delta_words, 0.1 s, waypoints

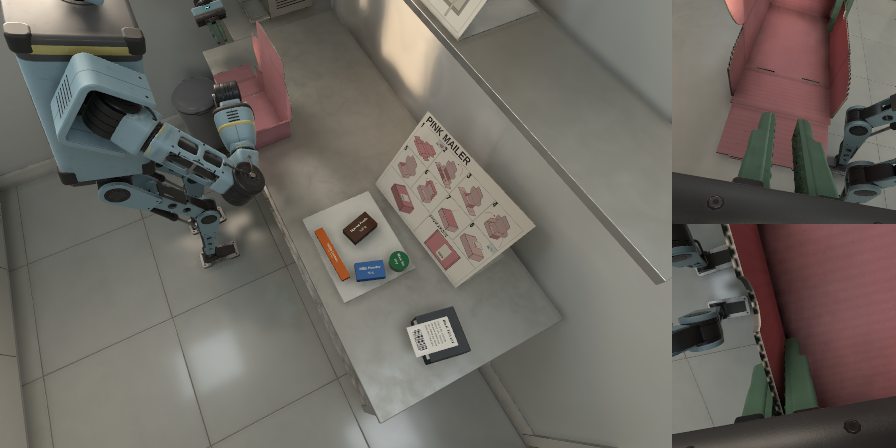R -339 1046 858, -7 99 11, 90 2 44, 4. L -424 947 1213, 42 50 -76, -88 1 -48, 16. Base. Camera 1071, 0 90 43, 100 0 0

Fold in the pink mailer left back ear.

R down 1 tipaway 0 close 4 L up 1 away 1 tipaway 0 B500500500
